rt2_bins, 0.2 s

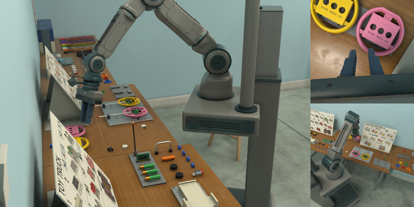R 531 340 68, 13 29 -95, 89 -46 -1, 22. Base. Camera -94 1601 674, 24 -90 -37, -97 -25 -3

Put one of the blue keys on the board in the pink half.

0 150 160 128 125 128 88 205 128 128 128
